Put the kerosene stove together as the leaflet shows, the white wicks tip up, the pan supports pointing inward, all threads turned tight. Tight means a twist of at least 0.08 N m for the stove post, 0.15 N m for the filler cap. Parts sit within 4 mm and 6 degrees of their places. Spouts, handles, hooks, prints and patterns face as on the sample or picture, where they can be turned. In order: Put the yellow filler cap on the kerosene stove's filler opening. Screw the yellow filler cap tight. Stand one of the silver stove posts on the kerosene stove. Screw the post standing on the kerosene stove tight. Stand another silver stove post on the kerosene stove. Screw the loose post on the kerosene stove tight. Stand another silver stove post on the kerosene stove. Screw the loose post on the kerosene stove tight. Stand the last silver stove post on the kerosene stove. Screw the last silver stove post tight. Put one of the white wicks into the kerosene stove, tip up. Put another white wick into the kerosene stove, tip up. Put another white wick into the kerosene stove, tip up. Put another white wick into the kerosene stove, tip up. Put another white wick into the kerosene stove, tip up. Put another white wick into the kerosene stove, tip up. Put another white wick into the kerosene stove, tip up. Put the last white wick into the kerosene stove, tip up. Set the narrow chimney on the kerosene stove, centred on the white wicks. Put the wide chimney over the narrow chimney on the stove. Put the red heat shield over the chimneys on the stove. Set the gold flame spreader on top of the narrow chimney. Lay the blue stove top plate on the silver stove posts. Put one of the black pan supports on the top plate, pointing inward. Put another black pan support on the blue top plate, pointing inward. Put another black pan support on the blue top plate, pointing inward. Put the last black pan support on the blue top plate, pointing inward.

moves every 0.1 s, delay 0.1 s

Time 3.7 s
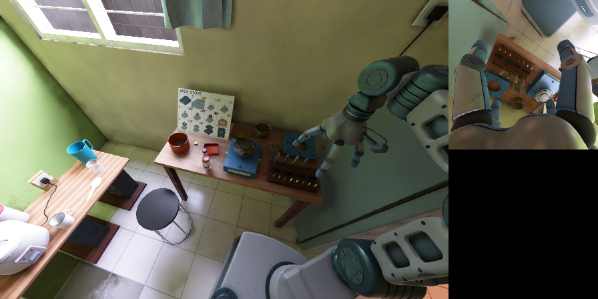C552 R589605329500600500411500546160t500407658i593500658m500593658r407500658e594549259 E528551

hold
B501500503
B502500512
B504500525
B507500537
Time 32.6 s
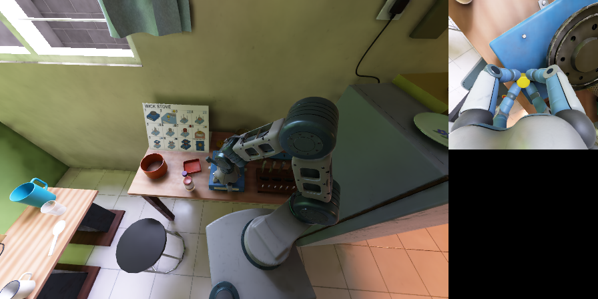C553 R507676333500599512599498514020t500480656i520500657m500519658r480500657e546555303 E489552

R499499500501531504500
R499499500500512502500
R499499500500502500500
hold
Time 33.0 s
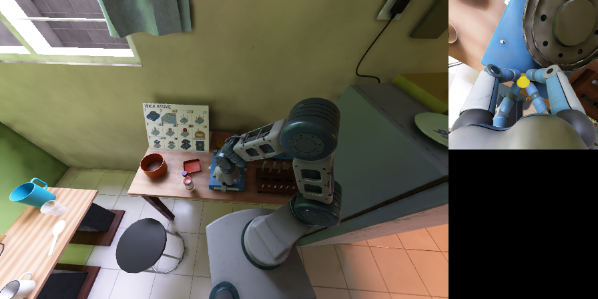C553 R507676333500599511597503476021t500480656i520500657m500519657r480500657e546556303 E489552

hold
R499493499502498500500t500505498i489500495m499488494r510500495
R499489499502492499500t500499500i499500500m500499500r499500500
R499489500502474496500t500498500i502500500m500502500r498500500
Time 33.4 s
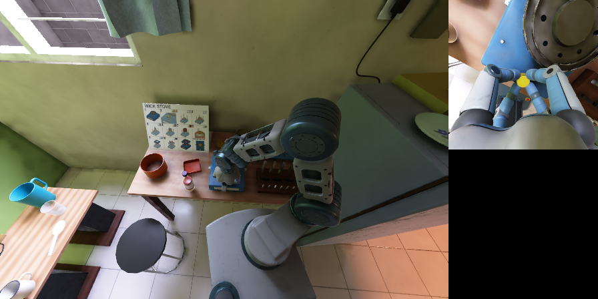C553 R507675333500599513597502478022t500479656i521500658m500520658r480500657e547555302 E489552

R499491500501456494500t500496499i504500499m500503499r497500499
R500496500500446492500t500495500i508500499m500507498r495500499
R501501500499444492500t500496501m500507500r494500501
R500501500500445492500t500497501i504500500
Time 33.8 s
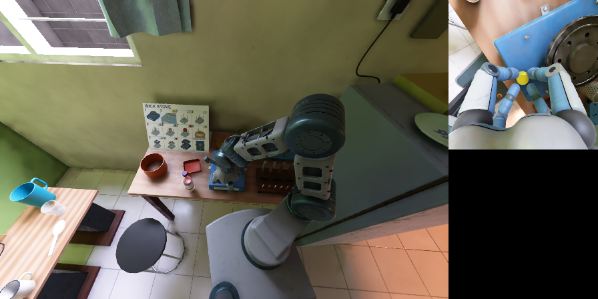C553 R506673333500599514591494540031t500475656i525500657m500525657r475500656e548553302 E489552

R500500499500445492500t500498501
R500500499500444492500
R501500500499444492500r499500500
R501500500499445492500
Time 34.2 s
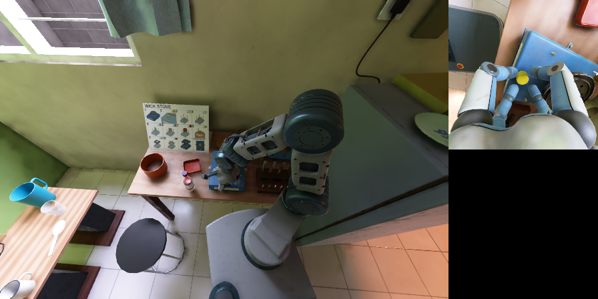C553 R507673333500599514533487594037t500472657i528500657m500528658r472500658e547552304 E489552

R500500500500445492500t500499500
R499500500500445492500e499501499
R500500500500445492500
R501500500500445492500
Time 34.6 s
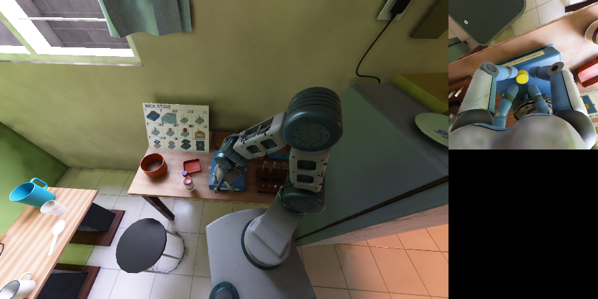C553 R507673333501599514454488588038t500472657i528500657m500528658r472500658e546552305 E489552

R500500500500444492500e500500500
R500500500499444492500e501503498
R501500500499445492500
R499500500500445492500
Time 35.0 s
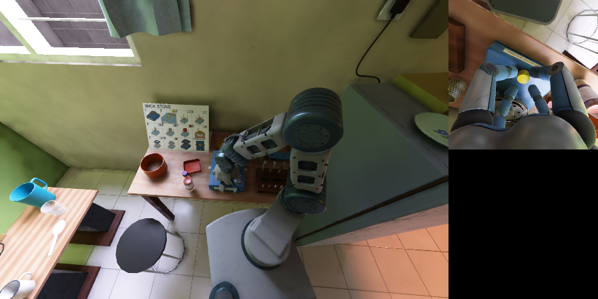C553 R507673334500599514404497526038t500471657i528500657m500528658r472500658e546552305 E489552

R499500500500445492500e500500499
R500499500500445492500
R501500500500445492500
R500501500500444492500e500501499
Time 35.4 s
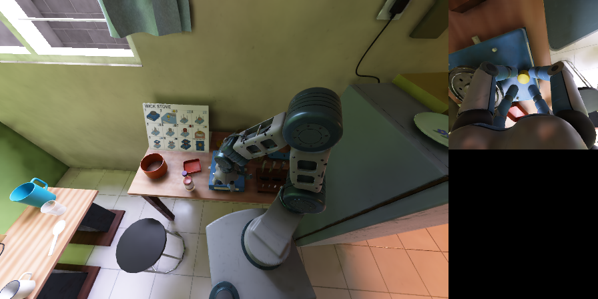C553 R506673333501599514414508449038t500471657i528500657m500528658r472500658e546552305 E489552

R500501500499444492500
R501501500499445492500
R499502501500445493500e500501499
R500502500500445493500
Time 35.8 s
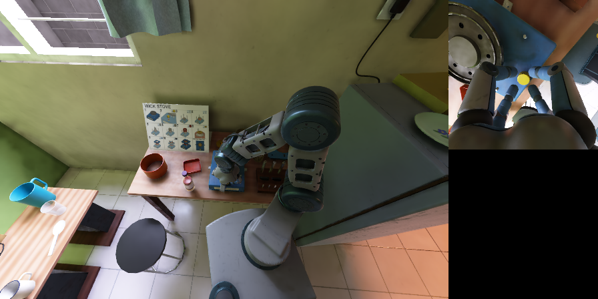C553 R507673333501599513479513403038t500471657i528500657m500528658r472500658e546551306 E489552

R501501499500444493500
R499502500500444492500e499501499
R500502500500448492500
R501500499500467495500
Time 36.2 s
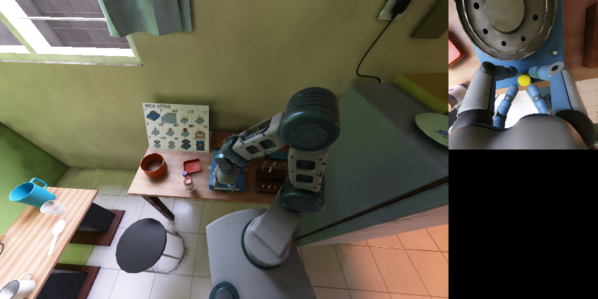C553 R507674333501599514557511419038t500472657i528500657m500528658r472500658e546552305 E489552

R499500501
hold
hold
hold
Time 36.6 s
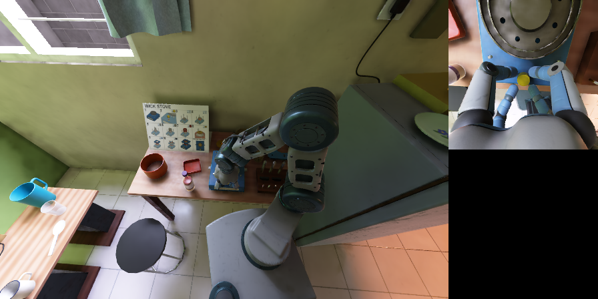C553 R507674333501599514572509431038t500472657i528500657m500528658r472500658e545552306 E489552

R500503500500502500500t500510500i490500500m500495500r510500500
R500505500500505501500
R499504500500510502500t500504500i495500500m500495500r505500500
R500501500500517503500t500499500i501500500m500495500r504500500
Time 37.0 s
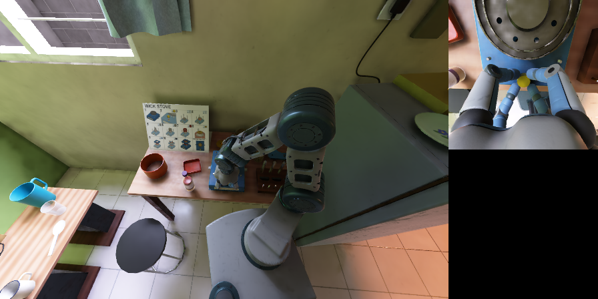C553 R507675333501599514568510428026t500479657i522500658m500525658r479500658e544552306 E489552

R500501499500532504500t500499500i501500500m500495500r501500500
R500501500500546506500t500503499i495500498m500496498r505500498e501504496
R500501500500552507500t500508497i487500495m500490495r512500494
R500500500501554508500t500512494i480500490m500483490r519500490
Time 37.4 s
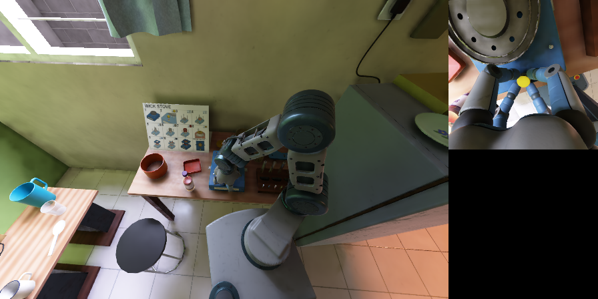C553 R507676333501599514523513404024t500479657i522500658m500522658r480500658e544553305 E489552

R500500500500554508500t500513494i479500490m500482490r521500489
R500500500500554508500i480500490r520500489
R500500500500554508500e503504495
R500500499500554507500
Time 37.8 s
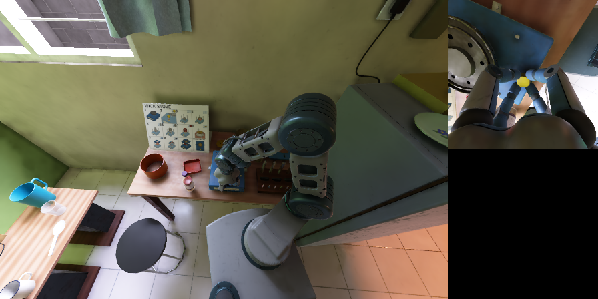C553 R507676333501599514446512416021t500480657i520500657m500520656r481500657e545554304 E489552

R500500499501554508500
R499500500501554508500
R499500499500554508500e500499502
R499500500500554508500
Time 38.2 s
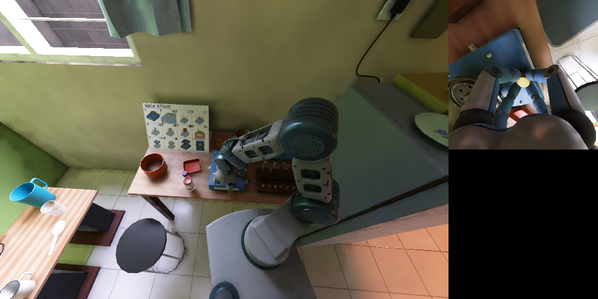C553 R507676334501599514402504480021t500480656i520500657m500520656r480500657e546555302 E489552

R499500500500553508500
R499500499501554508500e500499500
R499500500501554508500
R499500500501554508500
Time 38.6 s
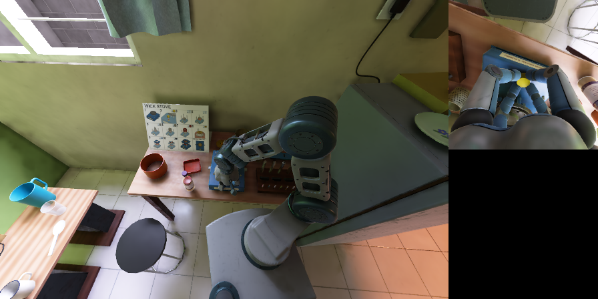C553 R507676333502599513417494555021t500481656i520500656m500520657r480500658e545555303 E489552

R499500500502554508500e500499500
R499500500501554508500
R499500500501554508500t500510495m499482490r521501488e500498500
R499500500502554508500i482501491m499482490r521501488
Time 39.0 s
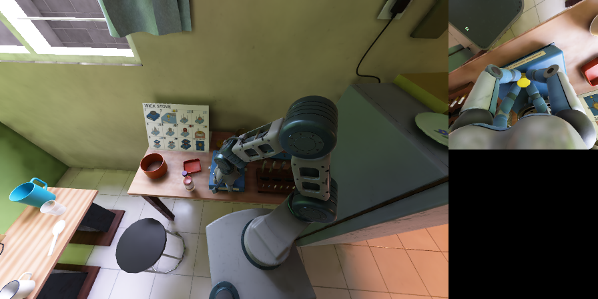C553 R507676333501599513481488597021t500481656i520500657m500521657r480500657e546555303 E489552

R499500500502554508500m499481490r521501488
R499499501501554508500t500510496i481501490m498481490r520501489e501499501
R499500501501554508500i481501490m498481490r520501489
R499500501501554508500i480501490m498481490r520501490
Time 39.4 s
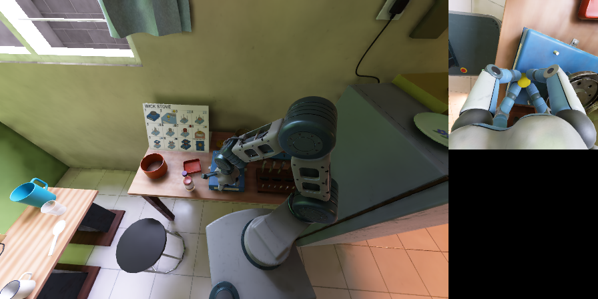C553 R507676333501599513557489581021t500481656i520500657m500521657r481500657e545555303 E489552

R500499500502554508500i481501490m498481490r520501490e501500498
R500500501501554508500i480501490m498481490r520501490
R500500501501554507500i480502490m498481490r519502490
R500500501501551507500i480502490m498481490r519502490
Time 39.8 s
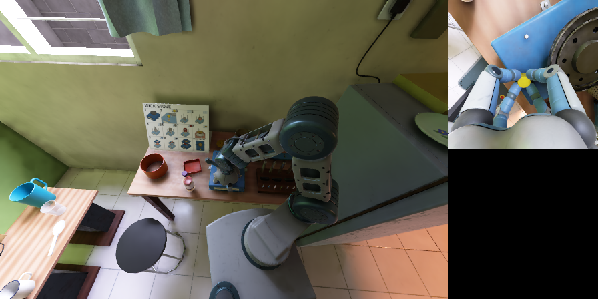C553 R507676333500599513599498516021t500481656i521500657m500521657r481500657e546555303 E489552

R500500501501532504500i480502489m498481490r519502490
R500500500501512502500i480502489m498481490r519502490
Rt500508497i482502491m498484492r516502492
R500500500500500500500t500507497i484502492m498486493r514502493
